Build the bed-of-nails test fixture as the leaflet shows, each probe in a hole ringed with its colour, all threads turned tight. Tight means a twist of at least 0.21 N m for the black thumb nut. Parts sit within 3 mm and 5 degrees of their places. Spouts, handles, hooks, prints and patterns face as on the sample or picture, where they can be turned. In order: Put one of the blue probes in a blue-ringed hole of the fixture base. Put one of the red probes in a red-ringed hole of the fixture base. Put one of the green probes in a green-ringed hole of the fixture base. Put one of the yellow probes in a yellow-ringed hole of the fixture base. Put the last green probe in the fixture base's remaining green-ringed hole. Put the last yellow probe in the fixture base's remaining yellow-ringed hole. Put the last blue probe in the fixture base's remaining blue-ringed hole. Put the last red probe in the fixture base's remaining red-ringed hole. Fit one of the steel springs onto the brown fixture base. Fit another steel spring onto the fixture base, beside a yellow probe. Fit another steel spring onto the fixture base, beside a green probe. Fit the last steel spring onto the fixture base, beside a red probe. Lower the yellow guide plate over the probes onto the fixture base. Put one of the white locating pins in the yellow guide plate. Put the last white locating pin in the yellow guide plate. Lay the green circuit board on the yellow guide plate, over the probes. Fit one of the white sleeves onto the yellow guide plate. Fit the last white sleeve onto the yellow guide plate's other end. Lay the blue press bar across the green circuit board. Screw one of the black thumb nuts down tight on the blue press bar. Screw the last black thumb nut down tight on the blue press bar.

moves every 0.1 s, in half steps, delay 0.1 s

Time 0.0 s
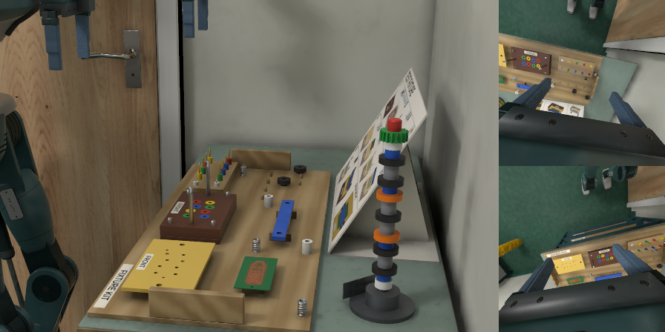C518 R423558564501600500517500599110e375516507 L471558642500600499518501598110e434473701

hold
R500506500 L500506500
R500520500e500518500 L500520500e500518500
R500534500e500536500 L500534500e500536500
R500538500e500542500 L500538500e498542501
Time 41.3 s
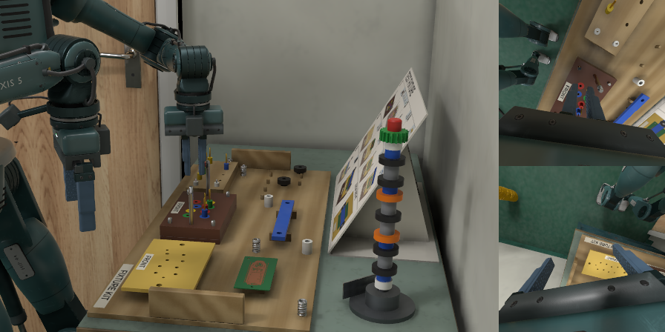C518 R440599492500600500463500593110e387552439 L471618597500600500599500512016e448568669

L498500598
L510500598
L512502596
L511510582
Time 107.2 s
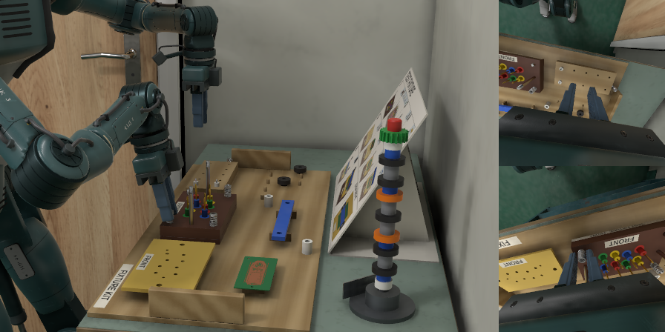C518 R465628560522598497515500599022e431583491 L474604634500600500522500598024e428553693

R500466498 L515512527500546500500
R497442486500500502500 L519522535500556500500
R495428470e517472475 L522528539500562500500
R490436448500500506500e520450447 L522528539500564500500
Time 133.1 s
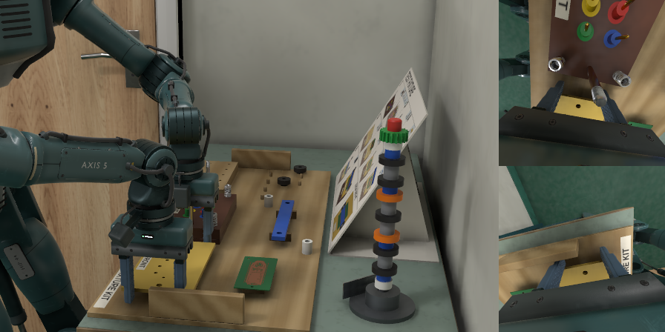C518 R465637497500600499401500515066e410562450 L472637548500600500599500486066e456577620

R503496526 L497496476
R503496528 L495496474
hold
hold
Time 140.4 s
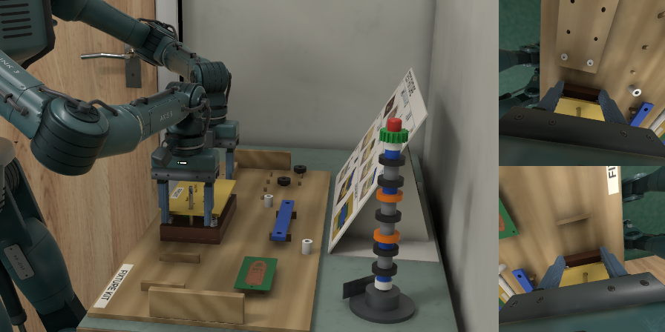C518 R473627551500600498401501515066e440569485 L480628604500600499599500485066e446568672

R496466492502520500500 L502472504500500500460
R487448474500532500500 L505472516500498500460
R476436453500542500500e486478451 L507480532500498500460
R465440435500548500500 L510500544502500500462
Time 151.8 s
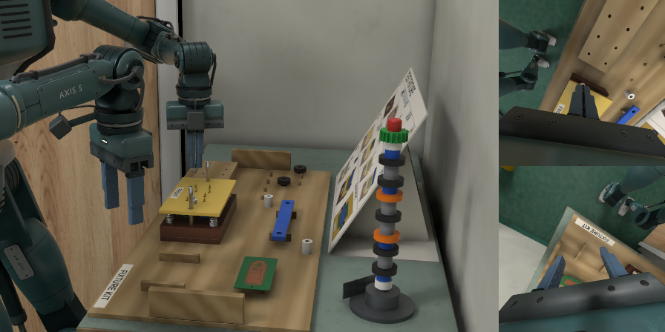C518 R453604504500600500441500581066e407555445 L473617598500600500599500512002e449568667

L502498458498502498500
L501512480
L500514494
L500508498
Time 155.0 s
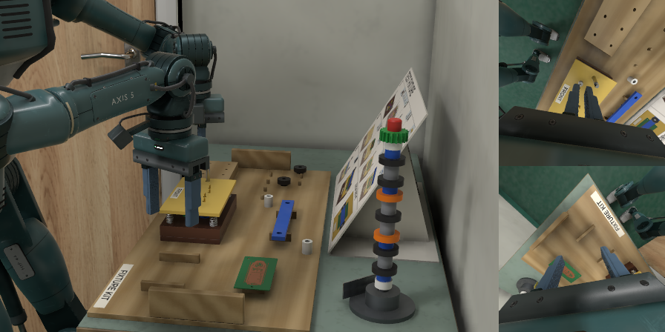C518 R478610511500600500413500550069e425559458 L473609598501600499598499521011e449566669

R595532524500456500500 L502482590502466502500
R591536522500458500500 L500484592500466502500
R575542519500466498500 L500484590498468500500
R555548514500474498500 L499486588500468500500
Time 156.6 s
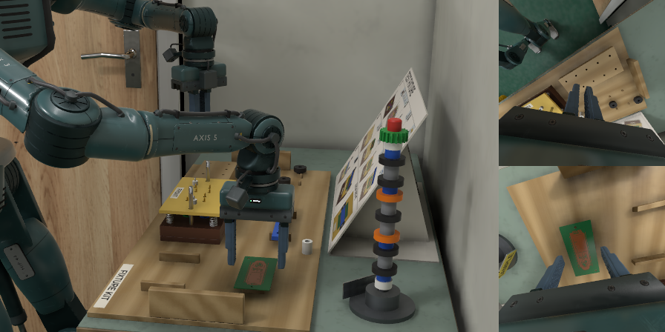C518 R503631517501600500401501515069e439565478 L473605633501600500580500560011e428551694

R500524500
R500518500
R500510500
hold
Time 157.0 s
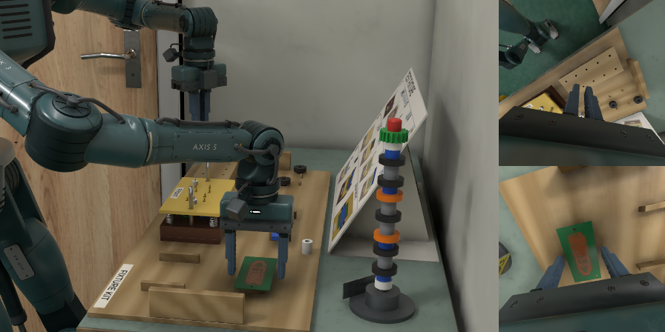C518 R503635517500600500401500515069e439566480 L473605633501600500580500560011e428551694

hold
R500500500500502500482
hold
hold
hold
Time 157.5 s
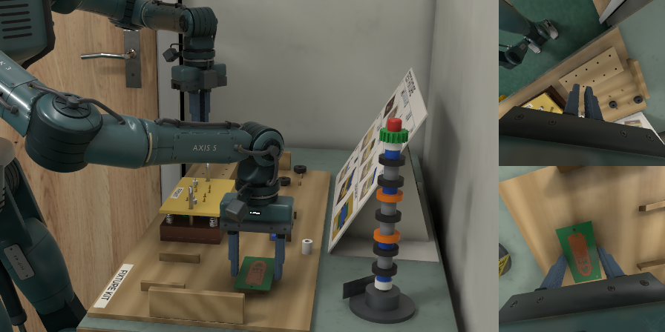C518 R503635517500600500401501516056e439566480 L473605633501600500580500560011e428551694

hold
R500500500500500500494
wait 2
R500484500
R498466502
R496442510
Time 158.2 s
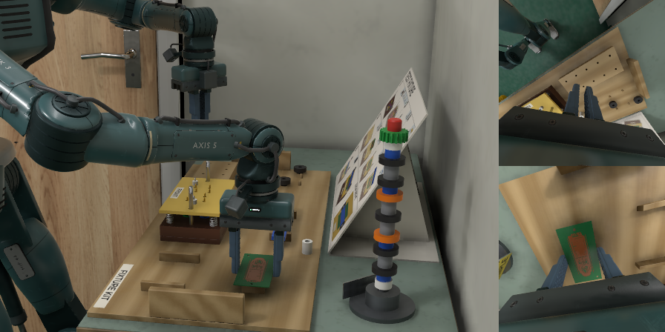C518 R503631517501600500401501516055e439565478 L473605633501600500580500560011e428551694

R491424522
R484420541e512470494
R476432555
R471452569
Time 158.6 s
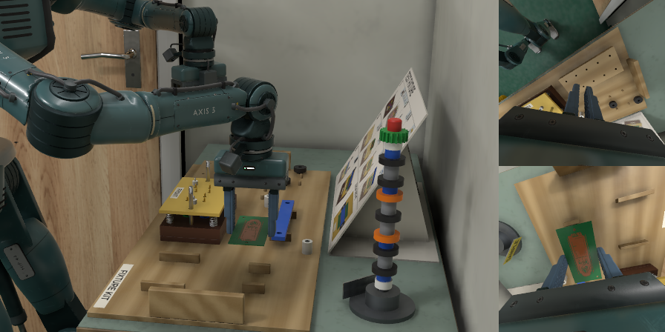C518 R499615525501600500401501516055e441560477 L473605633501600500580500560011e428551694

R465470581
R463484586
R463494588
R461498588
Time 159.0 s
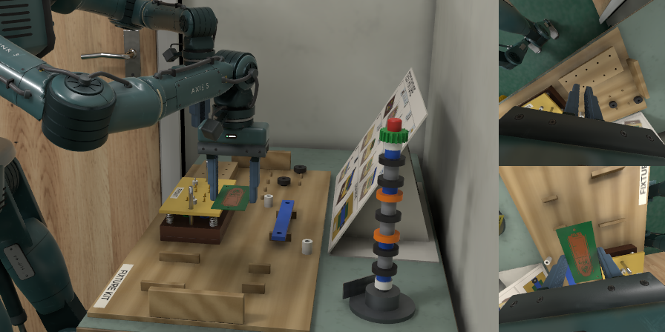C518 R492611544501600500401501516055e444561485 L473605633501600500580500560011e428551694

R461498588
R463498588
R463498588
R463500584
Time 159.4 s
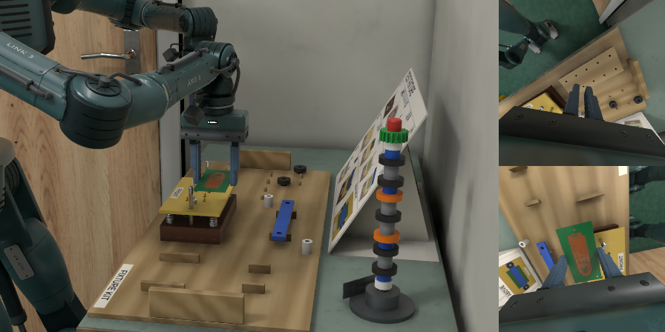C518 R483611563501600499401501516055e447563497 L473605633501600500580500560011e428551694

R465504579e508502558
R474518561
R484532539
R491534520
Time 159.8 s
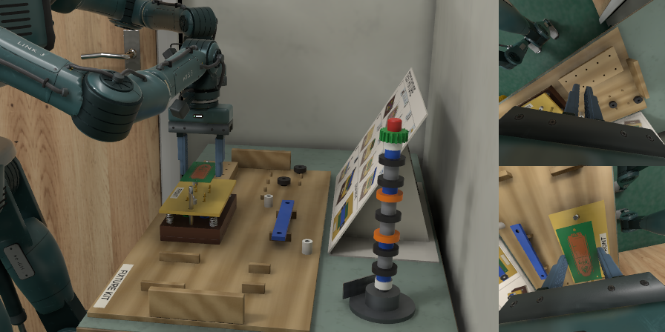C518 R477615577500600499401501516055e448565508 L473605633501600500580500560011e428551694

R496526506
R498516502
R500510500
hold
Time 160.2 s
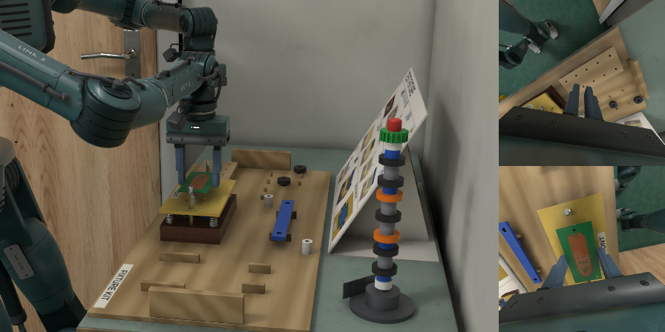C518 R477619578501600500401501516055e447567509 L473605633501600500580500560011e428551694

R500502500
hold
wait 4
R502502500
R502506500
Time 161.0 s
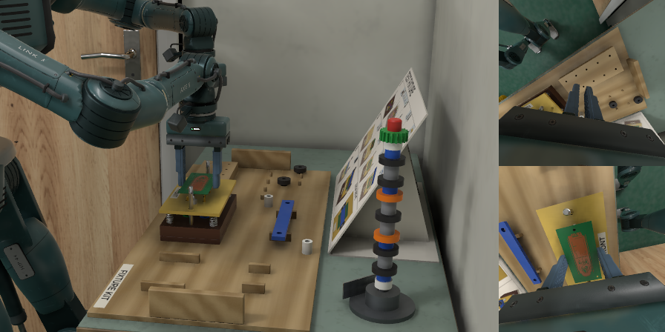C518 R477619578501600500401501516055e447567509 L473605633501600500580500560011e428551694

R500508500
R500508500
R500506500
R500506500
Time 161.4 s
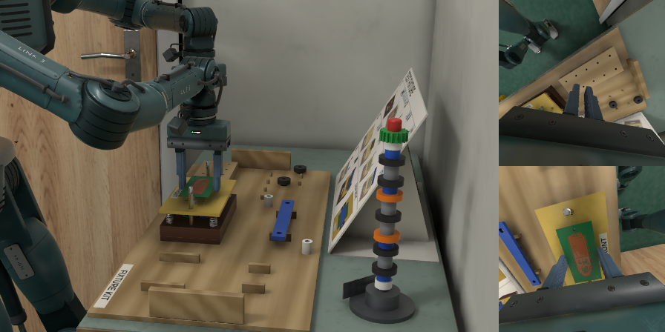C518 R477621578501600500401501515055e447568509 L473605633501600500580500560011e428551694

R500508500
R500508500
R500506500
hold
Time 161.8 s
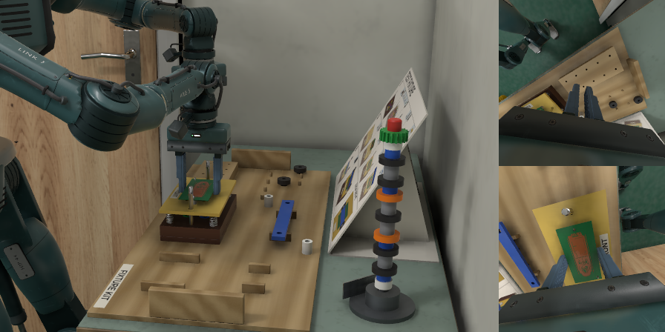C518 R477622578501600500401501515055e446568509 L473605633501600500580500560011e428551694

hold
R500502500500500500510
R500502500500500500509
hold
hold
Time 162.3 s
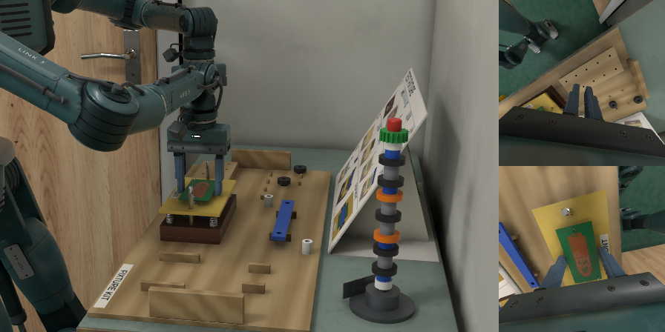C518 R477623577501600500401501515064e446568509 L473605633501600500580500560011e428551694

R500490500500504500500
R500474498500508500500
R495452486500516500500 L504496498500500500517
R489430468498524500500 L508490492
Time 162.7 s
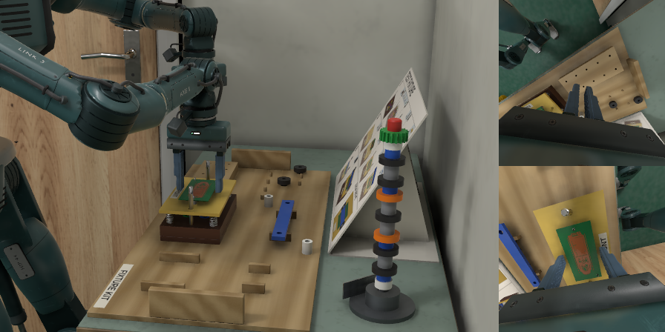C518 R477619577501600500402501520064e447567507 L474605633501600500580500560011e429551694

R482432445500530500500 L523494479
R473454423500532500500e491492422 L543510462
R466474409500532500500e486482406 L558524450e558538446
R464486405500532502500e474484403 L566530443e562536438
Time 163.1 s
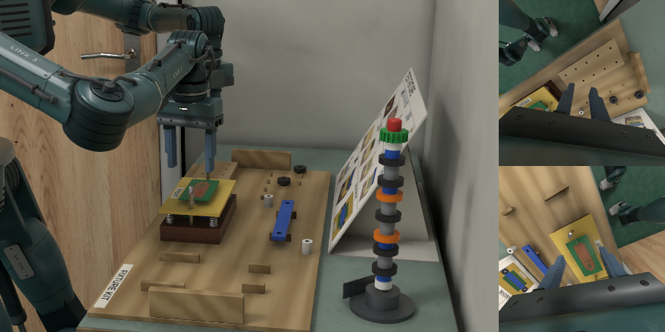C518 R472606564501600500409501542064e445564491 L480606627500600499580500560028e437557686

R464490403500534502500e462494405 L570530441e561532432
R464492403500534502500 L570530441
R462494401500532502500 L570532441
R464492401498532500500 L570534441
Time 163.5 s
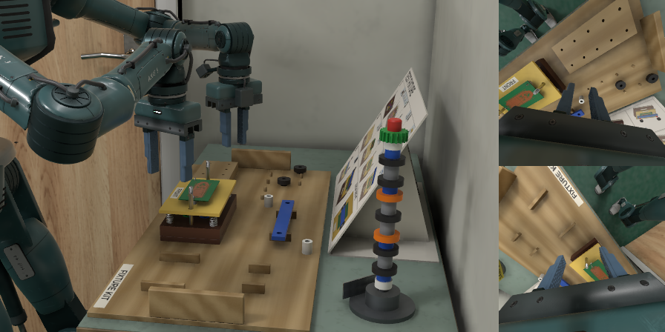C518 R463603539501600500424501566064e435563471 L498614612500600499580501560028e450563670

R466492409498530500500 L560538448
R469494421500526502500 L546544460
R476502439500520502500 L533550473
R487512465500512500500 L521552483
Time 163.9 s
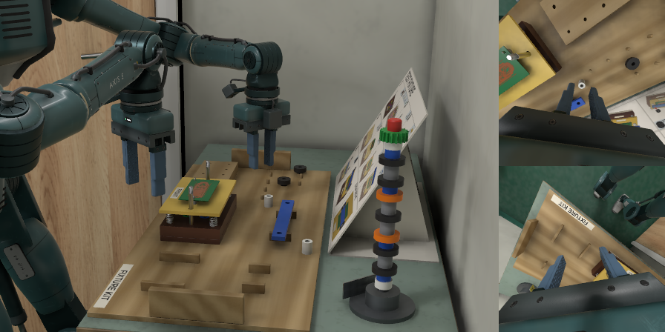C518 R457602523501600500438501579064e422561456 L508622604500600500580501560028e456567657

R495514486 L512546492
L504534496
R500502500 L502520500
L500508500502500500500
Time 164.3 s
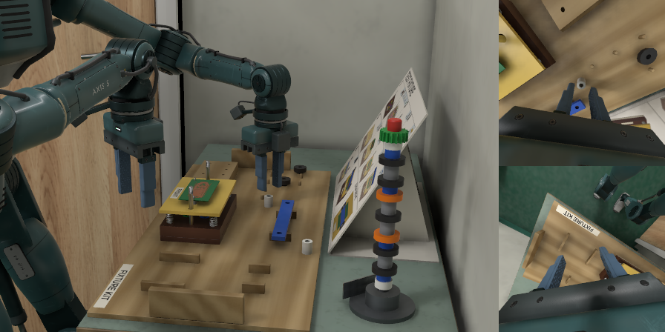C518 R456604520501600500441501581064e420561455 L510631602500600499580500560028e456570654

hold
hold
hold
hold
L500510500
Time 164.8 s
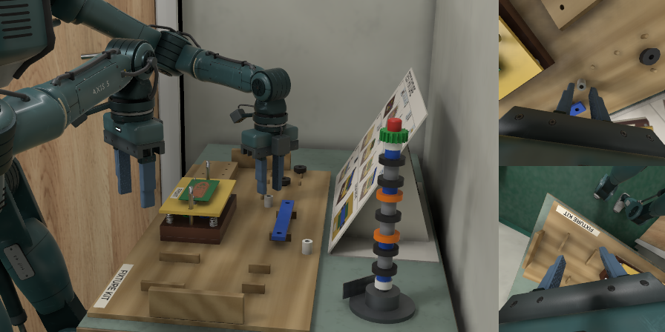C518 R456604520501600500441501580064e420561455 L510631602500600500580500560028e456570654

L500520500
L498524500
L498518500498500500500
L500510500
